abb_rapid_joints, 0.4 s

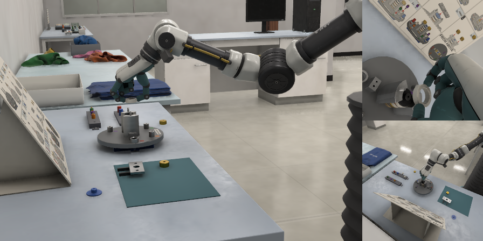R joints 38 37 75 25 -74 -14, 574 -546 125, -1 -26 -96, 100 -2 -1, 18, tips 17 24 107, 17 69 108, 7 45 63, -10 42 56, -22 41 51. Torso joints 327. Base. Camera 746 770 407, -23 -94 -25, -97 24 -2
MoveAbsJ [38.2,36.8,75.0,24.9,-74.2,-14.4], vmax, fine, tool0;
g_MoveTo 17.6;
Set_thumb [17.3,24.3,106.6];
Set_index [17.4,68.6,107.6];
Set_middle [6.5,45.2,63.0];
Set_ring [-10.0,42.5,56.2];
Set_little [-21.7,41.5,51.3];
Set_torso [327.3];
Set_base [0.0,0.0,0.0];

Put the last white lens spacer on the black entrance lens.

MoveAbsJ [38.5,35.9,68.3,25.4,-67.7,-18.3], vmax, fine, tool0;
g_MoveTo 2.6;
Set_thumb [17.8,29.3,105.1];
Set_index [17.5,64.0,105.9];
Set_middle [6.5,44.4,62.7];
Set_ring [-10.5,42.0,56.7];
Set_little [-21.0,40.6,52.0];
